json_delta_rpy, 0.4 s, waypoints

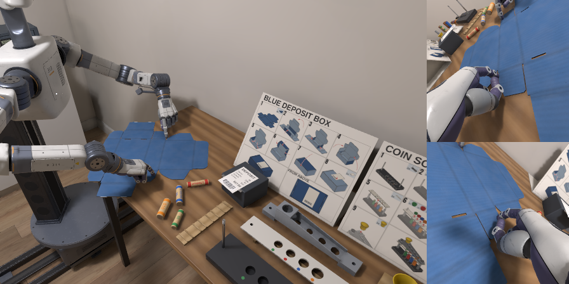R 470 -387 787, 7 3 -100, 87 49 7, 0, tips 33 78 94, 29 110 121, 5 40 64, -10 38 59, -22 37 54. L 554 -34 785, 2 -7 -100, -26 96 -8, 0, tips 33 -78 94, 28 -108 122, 5 -40 64, -10 -38 59, -22 -38 55. Base. Camera 677 -1221 1553, 6 81 -58, 100 -8 0

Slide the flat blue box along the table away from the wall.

{"right": {"position": {"x": -2.0, "y": -1.2, "z": -0.3}, "rotation": {"roll": 0.1, "pitch": 0.3, "yaw": 0.1}, "thumb": {"thumb_x": 0.0, "thumb_y": -0.1, "thumb_z": 0.0}, "index": {"index_x": 0.0, "index_y": 0.0, "index_z": 0.2}, "middle": {"middle_x": 0.0, "middle_y": -0.3, "middle_z": -0.3}, "ring": {"ring_x": 0.7, "ring_y": 0.0, "ring_z": 0.5}, "little": {"little_x": 0.3, "little_y": 0.0, "little_z": -0.2}}, "left": {"position": {"x": -2.2, "y": -2.0, "z": -0.9}, "rotation": {"roll": 0.2, "pitch": 0.2, "yaw": -0.1}, "thumb": {"thumb_x": -0.4, "thumb_y": 0.4, "thumb_z": 0.2}, "index": {"index_x": 1.8, "index_y": -1.4, "index_z": -0.8}, "middle": {"middle_x": 0.0, "middle_y": 0.0, "middle_z": -0.1}, "ring": {"ring_x": -0.2, "ring_y": -0.1, "ring_z": 0.1}, "little": {"little_x": 0.2, "little_y": 0.0, "little_z": 0.0}}, "base": {"forward": -0.1, "left": 0.0, "turn_left": 0.0}}
